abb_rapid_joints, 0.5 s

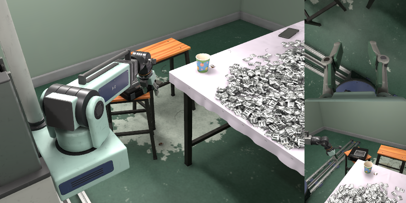R joints -36 79 23 32 0 -59 0, 519 346 682, 28 21 -94, 59 -80 0, 48. Torso joints 507. Base. Camera -144 -820 1542, 41 72 -57, 84 -53 -6
MoveAbsJ [-36.4,78.6,23.2,31.7,0.1,-58.5,-0.1], vmax, fine, tool0;
g_MoveTo 48.1;
Set_torso [506.9];
Set_base [0.0,0.0,0.0];

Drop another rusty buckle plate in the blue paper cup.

MoveAbsJ [-36.4,77.8,23.8,32.4,0.1,-57.7,-0.1], vmax, fine, tool0;
Set_torso [456.0];
Set_base [0.0,0.2,0.0];
